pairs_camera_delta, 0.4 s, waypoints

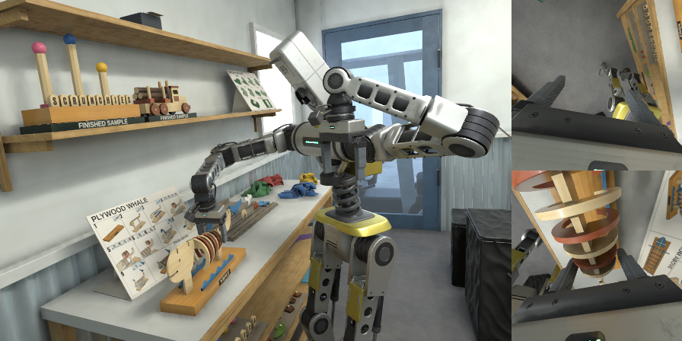R -147 235 1186, 15 92 36, -94 2 34, 72. L 207 2 810, 9 98 18, -41 -13 90, 110. Base. Camera 553, -9 -98 -18

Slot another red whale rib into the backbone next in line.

R: position x=-7 y=-58 z=+2 rotation rx=-0.6 ry=-2.9 rz=-0.5 grip=-4 | L: position x=+0 y=+0 z=+0 | base forward=+0 left=+0 turn_left=+0.0
